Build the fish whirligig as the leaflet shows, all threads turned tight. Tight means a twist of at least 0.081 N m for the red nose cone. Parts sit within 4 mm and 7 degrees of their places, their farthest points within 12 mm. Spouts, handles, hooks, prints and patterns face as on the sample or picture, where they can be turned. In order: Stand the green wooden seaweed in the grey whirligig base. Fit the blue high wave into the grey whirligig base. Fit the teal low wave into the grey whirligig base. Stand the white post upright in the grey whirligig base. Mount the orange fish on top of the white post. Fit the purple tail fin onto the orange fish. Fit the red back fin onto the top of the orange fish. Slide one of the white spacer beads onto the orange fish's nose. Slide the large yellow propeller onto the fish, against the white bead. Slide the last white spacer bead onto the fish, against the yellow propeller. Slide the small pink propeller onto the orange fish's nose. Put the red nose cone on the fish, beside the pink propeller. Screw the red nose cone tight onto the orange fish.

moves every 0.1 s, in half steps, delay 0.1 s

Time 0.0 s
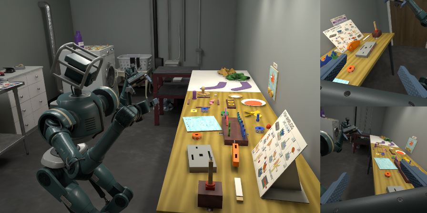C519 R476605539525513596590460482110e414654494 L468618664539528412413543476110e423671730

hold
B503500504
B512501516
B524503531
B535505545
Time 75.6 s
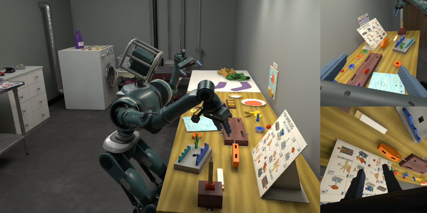C519 R557626510541586530443499582038e485620531 L550603701535528411412543479110e515657773

hold
hold
hold
R500504500498496501504
R500510500497492503500
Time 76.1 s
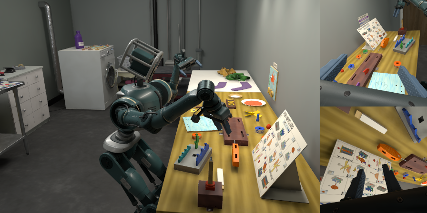C519 R558626511541586530443499582038e485620531 L550603701536528411412543479110e515657773

R500518497493488504500
R501524494489484506500
R501530494486478509500
R501536494483474511500
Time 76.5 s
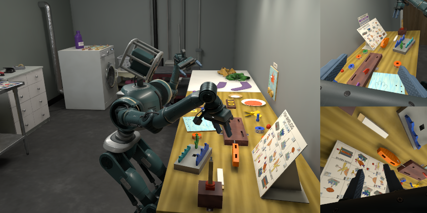C519 R557629510536589529435501576042e486620532 L550603701536528411412543479110e515657773

R499538493483474511500
R499538493483474511500
R499538493483472511500
R501538492483472511500
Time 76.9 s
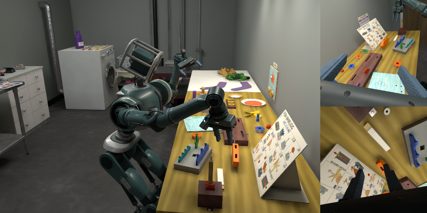C519 R558638509523594523421504561042e490620534 L550603701536528411412543479110e515657773

R502538493482472510500
R501538492482472510500
R501538492483472511500
R502538493483472511500
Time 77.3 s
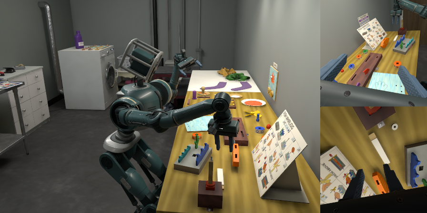C519 R558646507511598514409504542042e493621536 L550603701536528411412543479110e515657773

R502540493485476510500
R501540492486480509500
R501536494489484506500
R500532497493488504500
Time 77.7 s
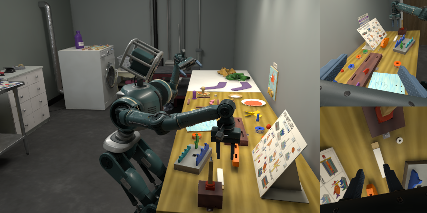C519 R558654506503600506403501526042e494625536 L550603701536528411412543479110e515657773

R500524497
R502516499
R500508500500500500500
hold
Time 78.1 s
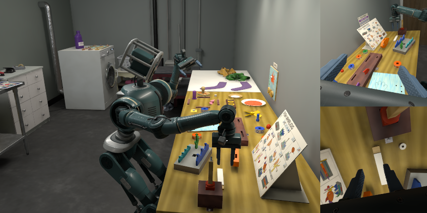C519 R558660505500600501402500519042e493628535 L550603701536528411412543479110e515657773

R500500500
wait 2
R498500504
R496502511
R493506516501498502500
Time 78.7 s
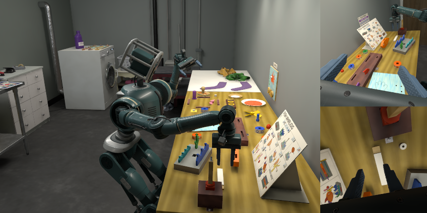C519 R558661505500600501402500518042e493629534 L550603701536528411412543479110e515657773

R491508523
R491512523
R492520522e477512485
R496532514500498500500
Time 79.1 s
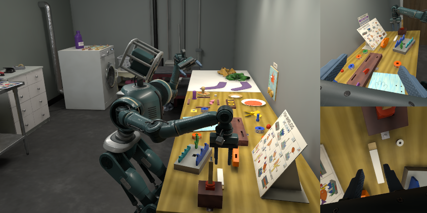C519 R556662510500600501402499518042e489632532 L550603701536528411412543479110e515657773

R498540507
R500546503
R500548500
R500548500
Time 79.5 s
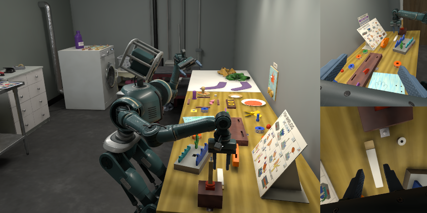C519 R555671512500600501401499517042e486636530 L550603701536528411412543479110e515657773

R500542500
R500532500
R500520500
R500510500
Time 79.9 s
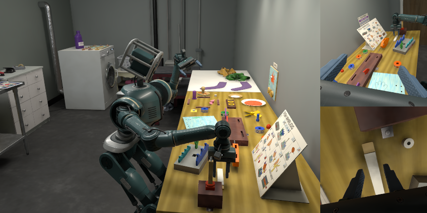C519 R555680512499600501401499517042e485640529 L550603701536528411412543479110e515657773

hold
hold
R502500499
R500504497502500499500
R500510497500500497500
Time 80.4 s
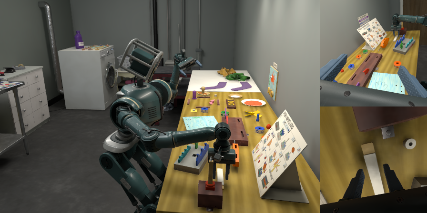C519 R555681512499600501401499517042e484641529 L550603701536528411412543479110e515657773

R500514497
R500516497
R500518497
R500514500
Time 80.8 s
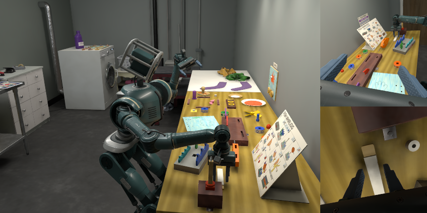C519 R555684511501600501401501517042e484642529 L550603701536528411412543479110e515657773

R500510500
hold
hold
hold
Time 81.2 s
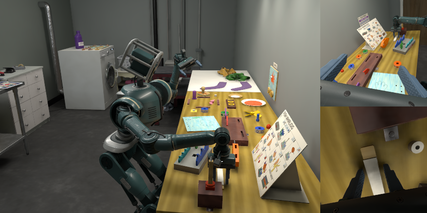C519 R555686511501600501401501517042e483643529 L550603701536528411412543479110e515657773

R500500500500500500460
R500500500500500500460
R500500500500500500465
hold
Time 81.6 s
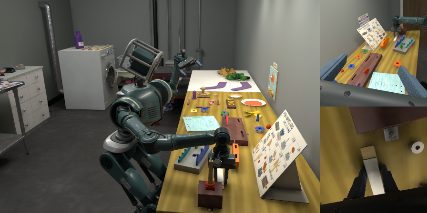C519 R555686511501600501401501517026e483643529 L550603701536528411412543479110e515657773

hold
hold
R500496500
R500490500
R500478500
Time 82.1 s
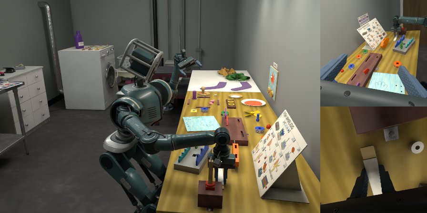C519 R555686511501600501401500517023e483643529 L550603701536528411412543479110e515657773

R498464501
R498448501
R500432500
R502424499499500498500
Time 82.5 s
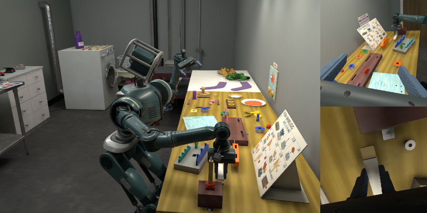C519 R555678511501600501401501517023e484640529 L550603701536528411412543479110e515657773

R505426496496496495500
R505434491495492491500
R507444486493486488500
R510454481489482483500
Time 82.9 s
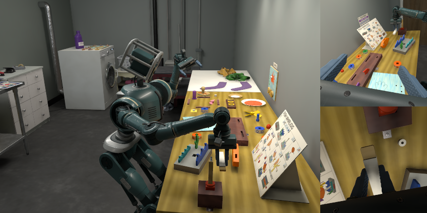C519 R556662510505600499401505514023e486632529 L550603701536528411412543479110e515657773

R515462480486478480500
R516466479487476477500
R515466477487476477500
R515466477487476477500
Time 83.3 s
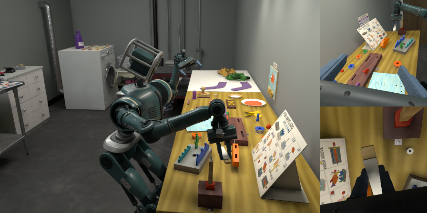C519 R559653506520598491402520497023e482630528 L550603701536528411412543479110e515657773

R516464479487476477500
R515464480487476477500
R515466480487476477500
R515466480487476477500
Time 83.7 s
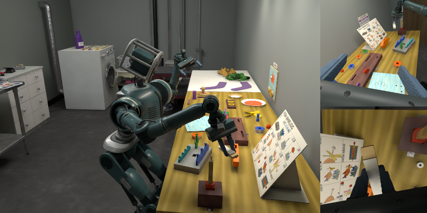C519 R562646501538592487409535476023e477629525 L550603701536528411412543479110e515657773

R515464480485476479500
R516462482485476479500
R516464482487476477500
R513468481488478479500
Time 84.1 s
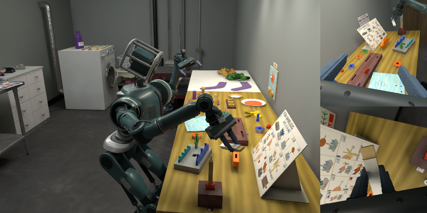C519 R566638497555582486422545456023e474630524 L550603701536528411412543479110e515657773

R511472485490482482500
R510478490491486486500
R506484492492490491500
R503492495496494495500
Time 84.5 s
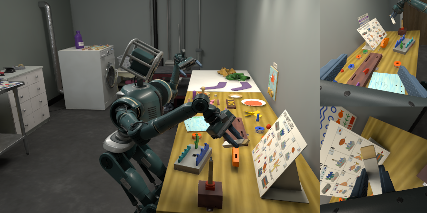C519 R568631493568573489437551442023e472630523 L550603701536528411412543479110e515657773

hold
R500498500
hold
hold
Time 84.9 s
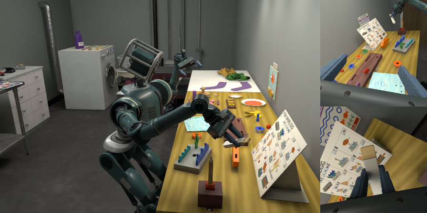C519 R569630493570571490439551439023e472630523 L550603701536528411412543479110e515657773

B500501500
B498503499
B496506497
B495510496
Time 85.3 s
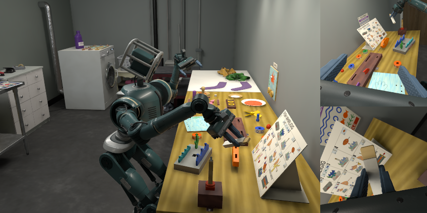C519 R568630493570571489439551439023e472630524 L550603702535528411412543479110e516657774

B493514495
B491517493
B490519492
B489522491
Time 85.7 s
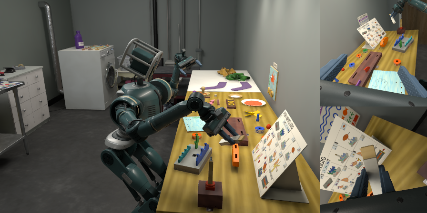C519 R565630499570571488438551440023e469630530 L550603707534528410412543481110e517657779

B487525490
B485528488
B484530487
B484532487
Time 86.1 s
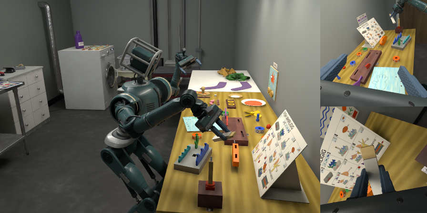C519 R559630508569571486436551443023e464630542 L551603717531528409411543483110e520657789

B483533486
B482535485
B481536485
B480538485
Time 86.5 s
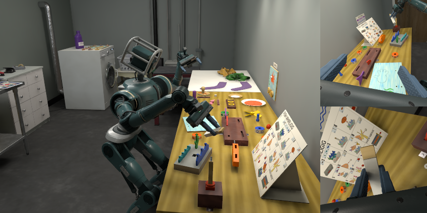C519 R551630520568571483433551445023e458630559 L552603730527528408411543487110e525657803

B480538484
B480539484
B481538484
B481538484
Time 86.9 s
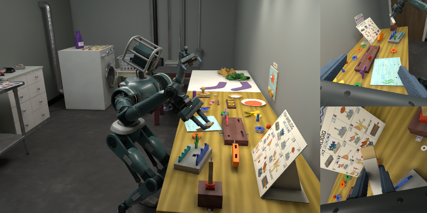C519 R543630535567571479431551449023e452630578 L555603744522528407410543492110e531657819

B481538485
B481537485
B481536485
B482535485
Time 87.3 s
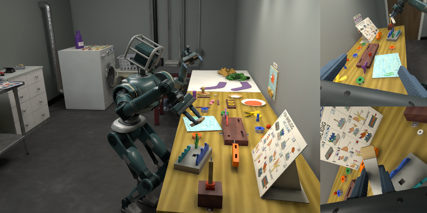C519 R537630550566571476428551452023e448630597 L558603759518528406410543496110e538657834

B483533486
B484531487
B485528489
B486526489
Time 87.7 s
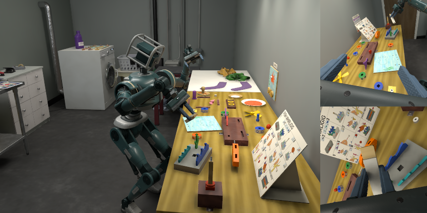C519 R531630563565571473427551455023e444630614 L562603770514528405410543500110e545657847

B488524490
B489521491
B490518493
B492515494
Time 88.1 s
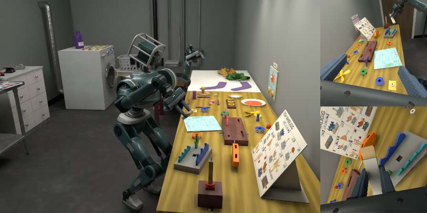C519 R528630573564571472425551457023e442630627 L564603779511528405410543503110e550657856

B494511495
B496508496
B498505498
hold
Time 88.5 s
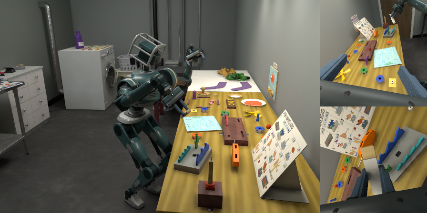C519 R526630577564571471425551458023e441630633 L565603782510528405410543504110e552657861

hold
hold
hold
R500498500
R500492497496498498500
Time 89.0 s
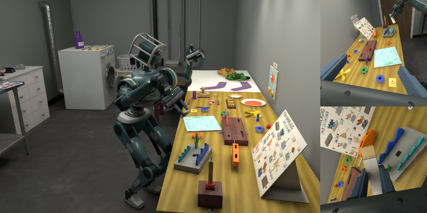C519 R526630577564571471425551458023e441630634 L565603783510528405410543504110e553657861

R503486495492496496500
R505480491486492493500
R505476488482488491500
R507478484477486488500
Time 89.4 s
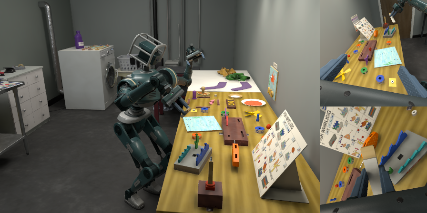C519 R527627576567567469428550453023e441630634 L565603783510528405410543504110e553657861

R510480481473486486500
R512486483470486486500
R512492483467486486500
R510498481467488486500
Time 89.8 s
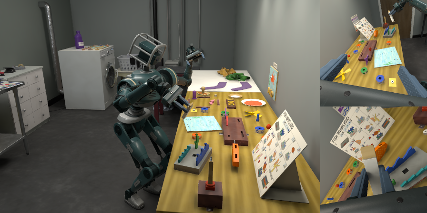C519 R529623572577554464438546436023e439633633 L565603783510528405410543504110e553657861

R509502482469488487500
R509506482469490487500
R508510481467490486500
R509516482466492487500
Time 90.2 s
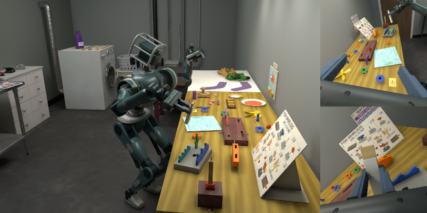C519 R531623568584536460449533421023e435639633 L565603783510528405410543504110e553657861

R509522482467494488500
R509534482469494487500
R509546482469494487500
R509560485470496489500
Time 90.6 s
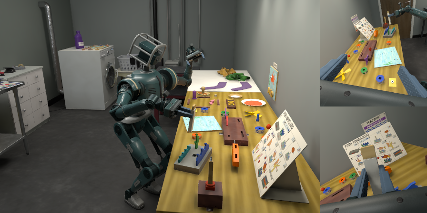C519 R533628564589517459456517412023e433647634 L565603783510528405410543504110e553657861

R505568488475498492500
R504572489482500494500
R502568493489500496500
R503554497493500498500
